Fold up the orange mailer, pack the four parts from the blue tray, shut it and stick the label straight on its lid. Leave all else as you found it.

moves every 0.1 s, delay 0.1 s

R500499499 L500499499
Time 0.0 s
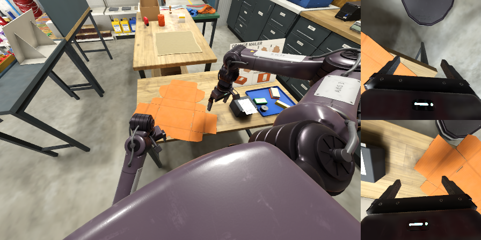C556 R554637367500600500414500449110e601545315 L467643307500600500414500449110e449621224 E469557

R500497499 L500497499
R500491498e499492501 L500492498e500492501
R499483498e499483501 L499484498e500483501
R499477498e498478502 L499478498e501478502
R500473498e499478501 L500474499e501478504
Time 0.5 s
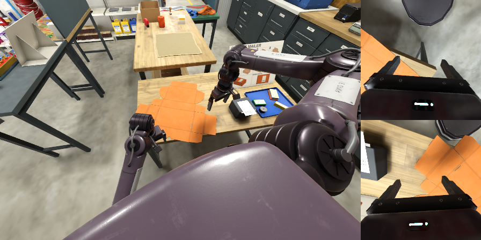C556 R554637367500600500414500449110e601545315 L467643306500600500414500449110e449621224 E469557

R500474499e499479501 L500474499e501479504
R500478499e499479502 L500478499e500480502
R500481499e498479502 L499481499e500480501
R499480499e498480502 L499481499e500480501
R499479498e499480502 L500480498e501480501
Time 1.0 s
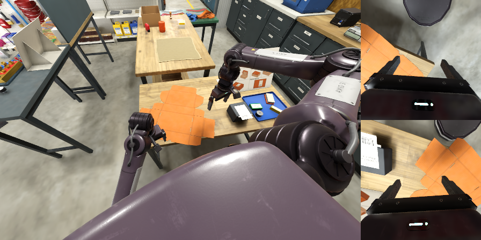C556 R554635367500600500414500449110e601545315 L467642307500600500414500449110e449621224 E469557

R500479498e499479501 L500480498e501480501
R500480499e499479502 L500481498e500480501
R500485498e498480503 L500485499e500480500
Re498487503 L499493499e500487500
R500498499
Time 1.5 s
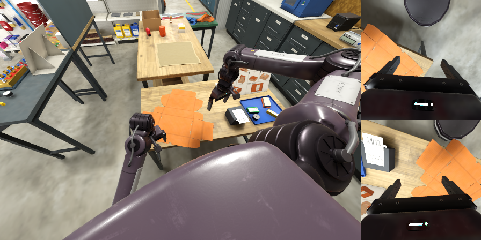C556 R554637367500600500414500449110e601545316 L467644307500600500414500449110e449621224 E469557

hold
hold
hold
hold
L499499500501500501500
L496500505503500503500
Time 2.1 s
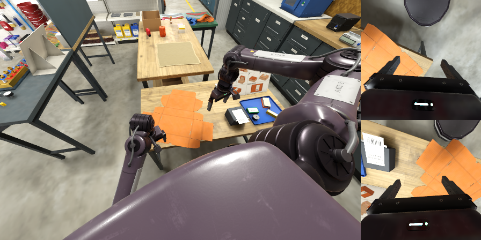C556 R554637367500600500414500449110e601545315 L466644307499600500414500449110e449621224 E469557

L491501512507501505500
L487501520511501508500e485498505
L483501527514502510500e480497507
L483500533518503511500e473495508
L483499536520505511500e466493508
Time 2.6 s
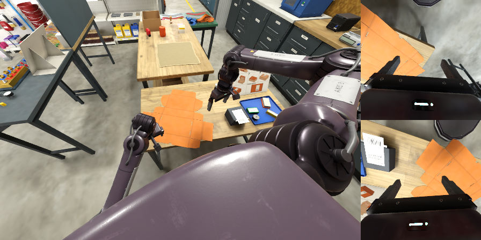C556 R554637367500600500414500449110e601545315 L459644320484596523413497451110e439620226 E469557

L484500536521507509500e462490509
L486502534520510506500e459486508
L488505529517512502500e457482506
L487510520513512499500e456478506
L485517508508513496500e456475504
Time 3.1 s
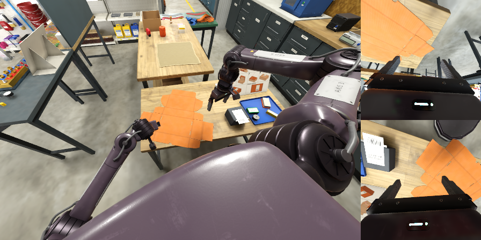C556 R554637367500600500414500449110e601545315 L452647337483581556406502467110e416611230 E469557

L480523496501512493500e457472501
L473526483495509491500e460469500
L466526471489505490500e463468497
L461524461484501489500e468469496
L457520455481497489500e472469495
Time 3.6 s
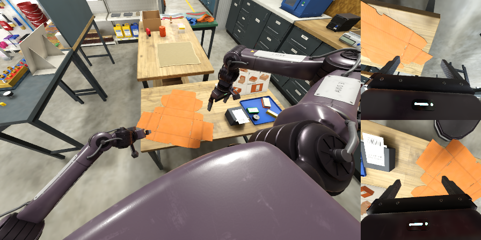C556 R554637367500600500414500449110e602545315 L437661327503588547404515478110e394595228 E469557

R500499498 L456514452480493490500e476470494
L459507452481490491500e480473493
L464503454482489493500e484477493
L470500460484490494500e488481495
L477497468487492495500e492485497
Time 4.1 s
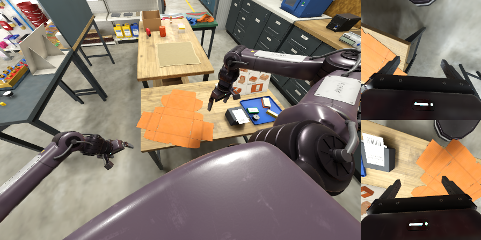C556 R555637367500600500414500449110e602545315 L416665303513598516412519456110e384581223 E469557

L485496477491494497500e495490498
L492498487495496499500
hold
hold
hold
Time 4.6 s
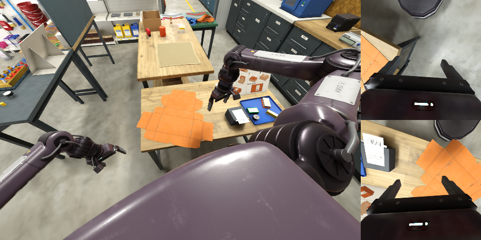C556 R555637367500600500414500449110e602545315 L412664297515599509416517449110e382578222 E469557

hold
L500499498
L500499497
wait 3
R499499499
R497499500501500499500
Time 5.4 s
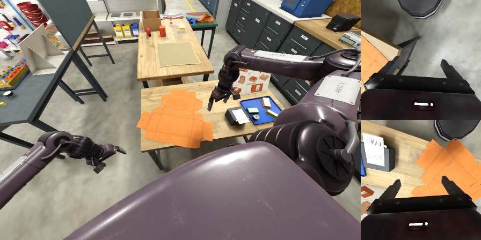C556 R555637367500600500414500449110e602545315 L412664297515599509415517449110e382578222 E469557

R494499502
R489500504502499498500
R483502505502498497500e486500515
R477504504502498497500e483505518
R471507503502498498500e480506519
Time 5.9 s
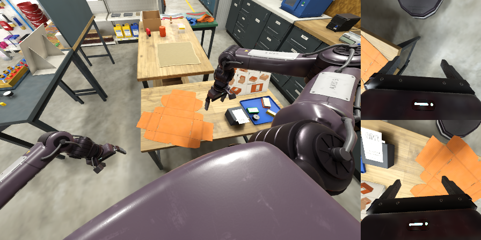C556 R549638370504600502415504447110e596545321 L412664297515599509415517449110e382578222 E469557

R464511501502497500500e477507520
R458514497502497501500e474513519 Le501502502
R453517490501498501500e472518518
R449521484499498503500e470522517
R447523478498499505500e471528513
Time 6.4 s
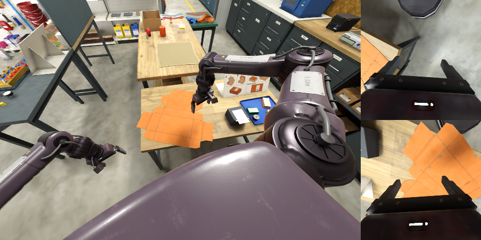C556 R526646368503600505418505443110e583553331 L412664297515599509415517449110e382578221 E469557

R447523473497500506500e473530509
R450522469496501506500e474531506
R453520468496502506500e477531502
R459518468495502506500e480529499
R465515470495503506500e484526497 L500499499
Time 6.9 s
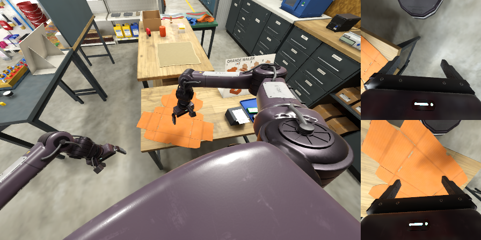C556 R499659353493600498417493445110e570570333 L412664297515599509416517449110e383578221 E469557

R473512474496503505500e487523496
R480508480497502504500e490517496
R487505487497502503500e493511497
R494502493
hold
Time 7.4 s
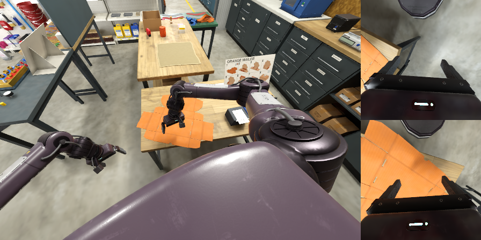C556 R487665342485598491415483450110e566578331 L412664297515599509416517449110e383578222 E469557

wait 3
R501499499
R501499498
hold
R501499499
hold
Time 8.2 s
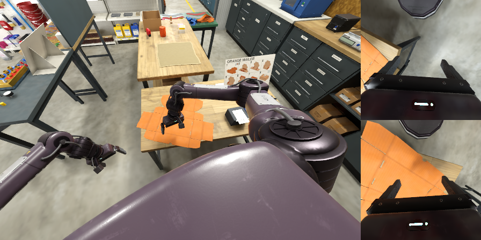C556 R487664342485598491415483450110e566578331 L412664297515599509415517449110e383578221 E469557

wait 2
B504498496
B511495488
B520491478
B528487469
B535483462
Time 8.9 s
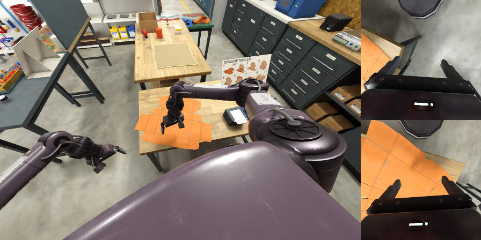C556 R486664343485599491415483450110e567578335 L412664298515598509416517449110e383579228 E469557

B540480457
B543479454
B543478452
B543478452
B541479454
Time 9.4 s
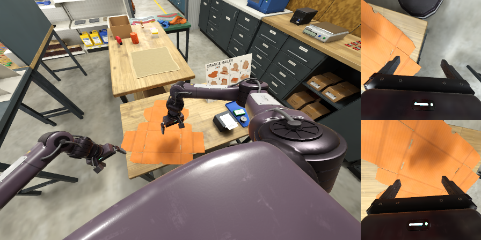C556 R487665341485598491415483450110e569578332 L412665297515599509416517449110e383578226 E469557

B537482459
B532485465
B526488472
B518491480
B510495489
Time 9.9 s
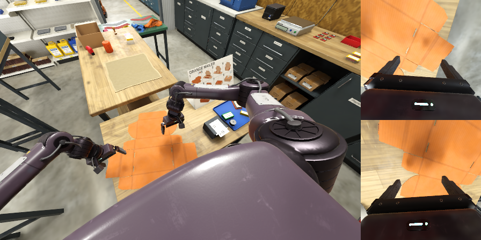C557 R487665341485598491415482450110e568578330 L412664296515599508415517449110e383578221 E469557

hold
hold
hold
hold
hold
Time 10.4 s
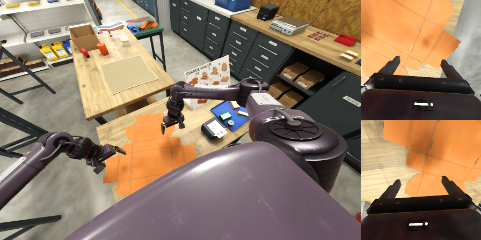C556 R487664342485598491415483450110e567578332 L412664297515599509415517449110e383578222 E469557

R501500501
hold
hold
hold
hold
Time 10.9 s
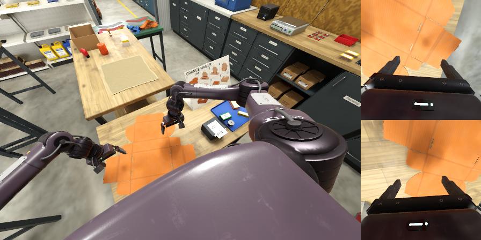C556 R487664342485598491415483450110e567578331 L412664297515599509415517449110e382578221 E469557

E509502
E532509
E560518
E578523
E576522
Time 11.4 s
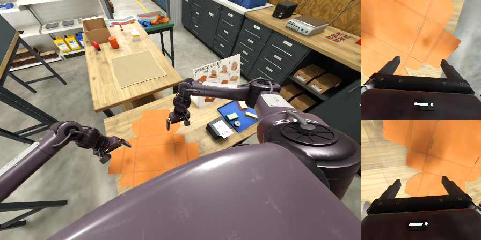C559 R504664343484598493409483464110e581577320 L423664310516599506409517463110e382578241 E478559

E553515
hold
hold
hold
hold
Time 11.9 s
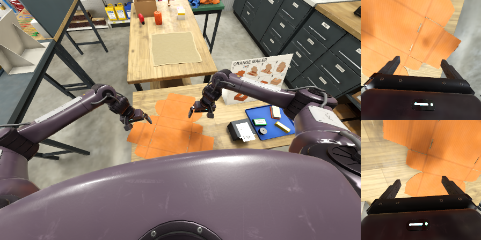C563 R528663341483598497403483485110e598576301 L442663327517599503403517485110e387577269 E491563

hold
hold
R497505490502503499494 L497503493500502501460
R493511479503506497500 L493508486500505502460
R488518465505509495500 L490513478500507503460
R485523457507512494500 L488516474501508504460
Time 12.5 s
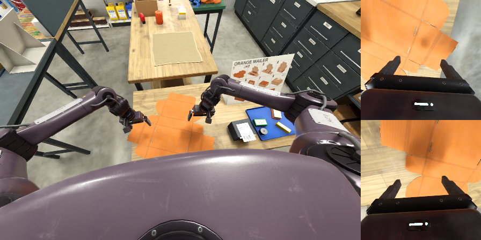C563 R526668332487599503401487493108e599580298 L440666322514599501401514492093e385577266 E491563

R484526454508513494500 L486519471501509505460
R484525455508513494500 L486519471500510504460
R485525455507513494500 L486519472500510504460
R486525458507512494500 L486518472500509505460
R491522470505509496500e483526486 L486518472500509505472
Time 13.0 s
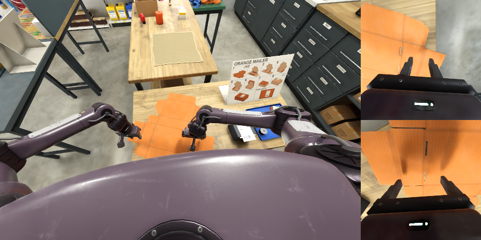C563 R517682308502598518401499517104e590594293 L432677307506600500401506510027e381577258 E491563

R496518483503505498500e492519484 L487517474500509504500
R499513492e497511489 L490514478500507503500
R500508498e500505493 L494510483500505503486
R501504501e501503495 L496505491500503502500
R502503500e500503495
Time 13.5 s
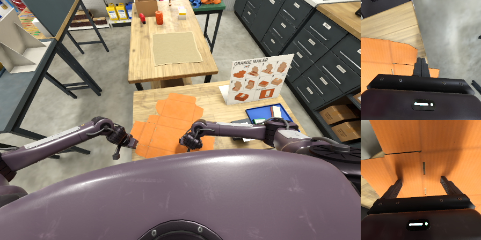C563 R516688304504598521402500521104e589600288 L427684298500600500402500521000e379577253 E491563

L501504499
L503508500
L503510499
L503510499
R502503500 L502508499
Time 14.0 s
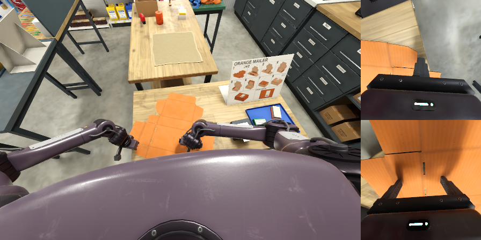C563 R516688304504598520402500521104e589601287 L428688297500600500402500521000e381579254 E491563

L502505499
L502503500
L502504500
hold
hold
R501506500 L501503500
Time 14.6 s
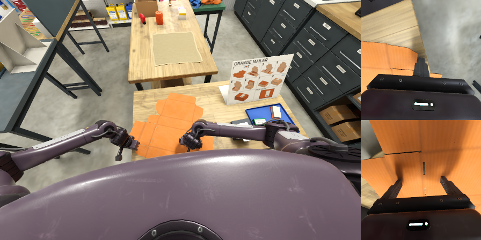C563 R516688305504598521402500521104e589601288 L428689298500600500402500521000e381580255 E491563

R500508500500501500500e499504495 L500503501500501500500
R499510499e498506493 L499502502
R499511499e498505495 L499502502
R499512499e498503497 L501502502
L503502501
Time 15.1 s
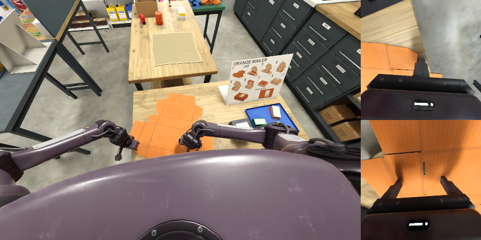C562 R515688305505598521402500521104e588603286 L427689298500600500403500522000e380580256 E491563

L506502501
L509502500
L510502500
L509501499
L509497499
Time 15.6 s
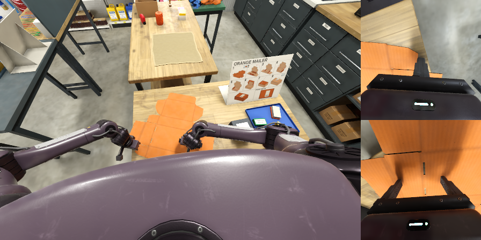C563 R516688305505598521402500521104e589602285 L428689298498600500402498522000e381581256 E491563

L509493499
L510488499
L511485499500501497500e497493501
L513485498500501495500
L514485498499500494500
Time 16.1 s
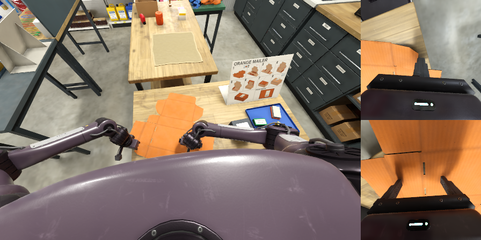C563 R516688305505598521402500521104e589602285 L429683298499600500403499522000e380578255 E491563

L516485498498500492500
L517487497498501492500
L515493498499501494500
hold
hold
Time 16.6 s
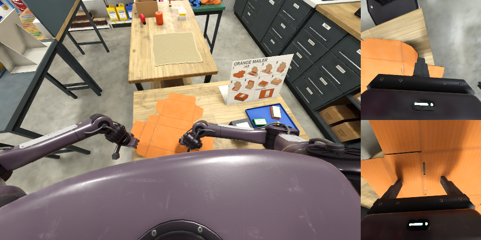C563 R516688305505598521402500521104e589602285 L432678297506600498403507522000e378576254 E491563

hold
L499503501499500495500
L490505503499500492500
L485512505499500492500
L486517504499500493500
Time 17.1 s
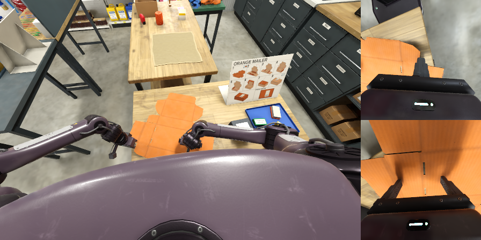C563 R515688305505598521402500521104e588603285 L428680298515599497404515522000e377575252 E491563

L492519501498500493500
L499516500498500492500
L506509499498500488500
L510502498496500483500
L510495498495500480500
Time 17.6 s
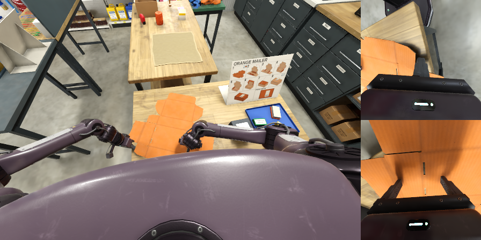C563 R515688305505598521402500521104e589603285 L429687298535593492409536521000e378577251 E491563

L511489497496500481500
L519483495
L528480493500500501500
L535485492502500513500e499496502
L539493491504500521500
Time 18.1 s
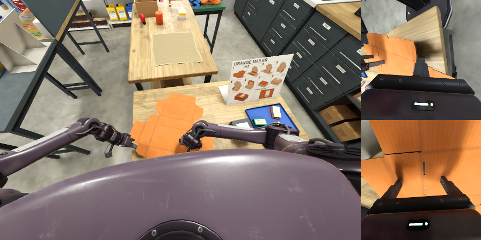C563 R515688305505598521402500521104e589603285 L440679295543590490413544520000e377576251 E491563

L538503492505500518500
L534513492503500512500
L527518494501500506500
L519518496
L511513497500500499500
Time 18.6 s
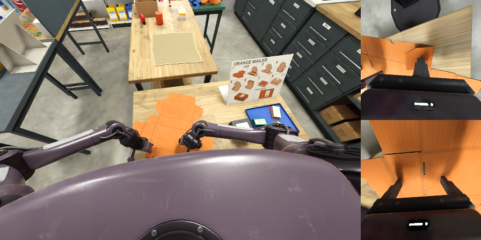C563 R515688305505598521402500521104e588603285 L456685292524597494406525522000e384585257 E491563

hold
L497497500500500500500
L489489502501500502514
L476480506502500507500
L468472508502500511540
